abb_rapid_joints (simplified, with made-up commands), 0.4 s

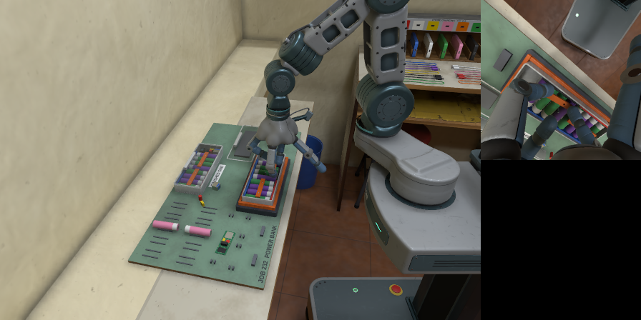R joints 64 -66 3 137 -1 40 -69, 396 -135 65, 0 1 -100, 31 95 1, 39, tips 0 -29 158, 126 0 136, 0 29 157, -20 0 125. Torso joints 562. Base. Camera 458 687 686, 4 -81 -59, -100 -2 -3
MoveAbsJ [63.6,-65.7,2.9,137.0,-0.7,39.8,-69.5], v10, fine, tool0;
g_MoveTo 38.5;
Set_thumb [0.0,-28.7,157.5];
Set_index [126.2,0.0,135.6];
Set_middle [0.0,28.9,157.4];
Set_ring [-20.3,0.0,124.9];
Set_torso [562.2];
Set_base [0.0,0.0,0.0];

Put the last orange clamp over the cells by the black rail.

MoveAbsJ [64.9,-64.4,4.1,135.6,-0.8,40.2,-74.9], v40, fine, tool0;
g_MoveTo 38.0;
Set_thumb [0.0,-28.0,157.5];
Set_index [126.1,0.0,135.9];
Set_middle [0.0,27.8,157.4];
Set_ring [-20.3,0.0,125.2];
